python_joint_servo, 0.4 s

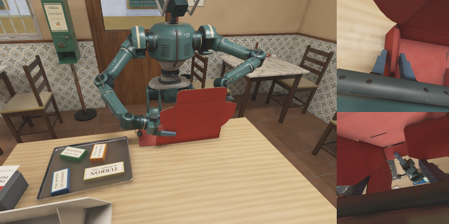R joints 47 41 -62 70 139 -64 86, 503 -111 934, -1 96 -28, -100 0 4, 110. L joints 76 45 -99 110 51 -54 74, 496 121 912, 44 -25 -86, -11 -97 22, 28. Torso joints 455. Base. Camera 1209 -271 1474, -83 17 -54, 20 98 1
right.servo_j([0.818, 0.711, -1.083, 1.230, 2.428, -1.110, 1.498])
right.gripper.move(0.110)
left.servo_j([1.321, 0.781, -1.722, 1.912, 0.885, -0.935, 1.297])
left.gripper.move(0.028)
torso.move(0.455)
base.move(0.000, 0.000, 0.000)

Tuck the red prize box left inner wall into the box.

right.servo_j([0.823, 0.710, -1.088, 1.224, 2.424, -1.115, 1.513])
left.servo_j([1.286, 0.691, -1.749, 1.966, 0.583, -1.197, 1.548])
left.gripper.move(0.000)
